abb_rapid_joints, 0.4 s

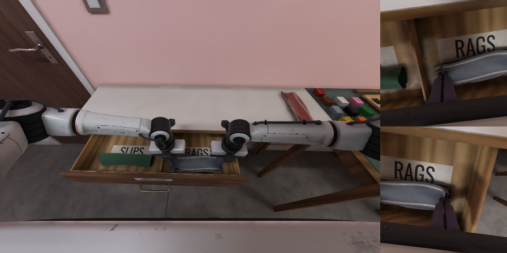R joints 70 40 -101 111 67 -70 77, 372 -133 702, 1 7 -100, -2 -100 -7, 4. L joints 76 28 -107 105 -108 68 -99, 378 74 703, 0 -7 -100, -3 -100 7, 4. Torso joints 313. Base. Head 0 52. Camera 145 0 1275, 61 0 -79, 0 -100 0
T_ROB_R: MoveAbsJ [70.3,39.7,-101.2,111.2,67.1,-70.4,77.5], vmax, fine, tool0;
T_ROB_R: g_MoveTo 3.6;
T_ROB_L: MoveAbsJ [75.9,27.8,-106.9,105.3,-108.4,67.5,-99.2], vmax, fine, tool0;
T_ROB_L: g_MoveTo 3.6;
Set_torso [313.1];
Set_base [0.0,0.0,0.0];
Set_head [0.0,52.1];

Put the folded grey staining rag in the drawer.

T_ROB_R: MoveAbsJ [70.0,39.4,-101.4,110.7,66.8,-70.5,77.5], vmax, fine, tool0;
T_ROB_R: g_MoveTo 11.6;
T_ROB_L: MoveAbsJ [75.5,27.7,-107.1,104.5,-108.7,67.2,-99.5], vmax, fine, tool0;
T_ROB_L: g_MoveTo 9.6;
